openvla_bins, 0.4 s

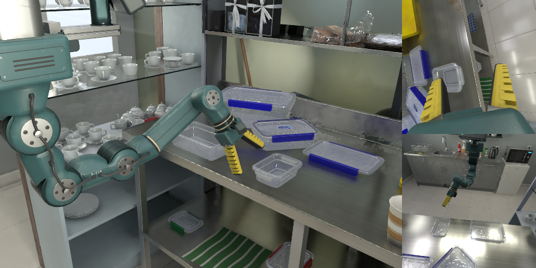R 148 80 1071, 56 77 30, -60 63 -49, 92. Base. Camera 612, 0 -92 -38

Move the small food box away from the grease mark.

done
